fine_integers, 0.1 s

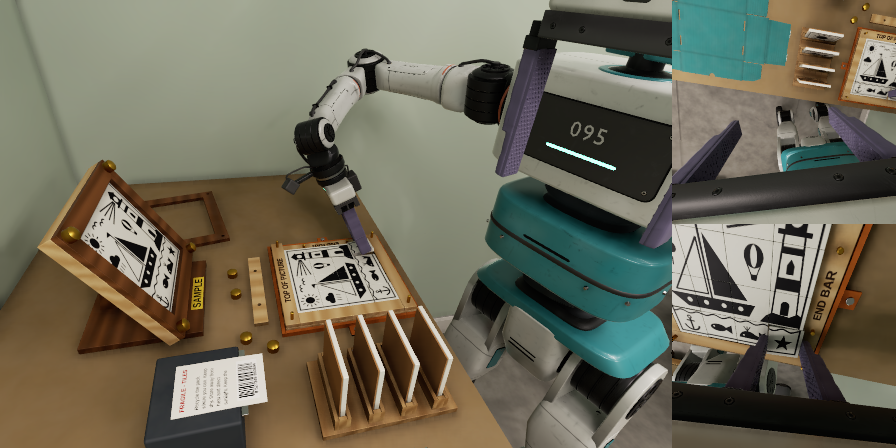R 272 -313 897, -35 21 -91, -31 -95 -10, 47. L 358 105 1237, 0 0 -100, 0 -100 0, 128. Base. Camera 708 259 1391, -46 -71 -53, -85 52 5
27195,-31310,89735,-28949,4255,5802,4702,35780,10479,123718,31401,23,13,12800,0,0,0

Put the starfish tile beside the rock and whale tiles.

27361,-31357,89557,-29182,4267,5149,4082,35785,10478,123714,31402,22,11,12800,-1,0,-2
